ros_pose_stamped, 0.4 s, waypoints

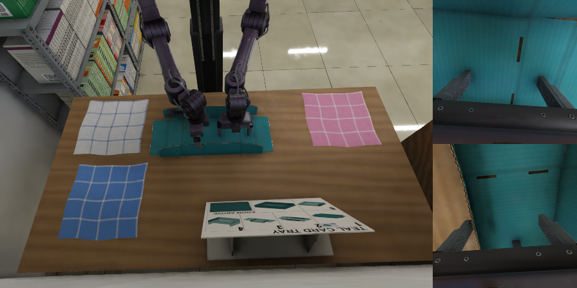R 482 -51 65, -5 0 -100, -100 2 5, 110. L 462 94 15, 0 0 -100, 2 100 0, 110. Base. Camera 964 12 871, -47 0 -88, 5 100 -2
right_pose: {position: {x: 0.4820, y: -0.0511, z: 0.0654}, orientation: {x: 0.699, y: -0.715, z: -0.017, w: 0.019}}
right_gripper: {position: 0.1100}
left_pose: {position: {x: 0.4621, y: 0.0942, z: 0.0148}, orientation: {x: -0.012, y: -1.000, z: 0.000, w: 0.001}}
left_gripper: {position: 0.1100}
base: {forward: 0.0000, left: 0.0000, turn_left: 0.000}

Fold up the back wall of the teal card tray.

right_pose: {position: {x: 0.5144, y: -0.0540, z: 0.0638}, orientation: {x: 0.699, y: -0.715, z: -0.018, w: 0.021}}
left_pose: {position: {x: 0.4612, y: 0.0956, z: 0.0041}, orientation: {x: -0.004, y: -1.000, z: 0.000, w: 0.002}}
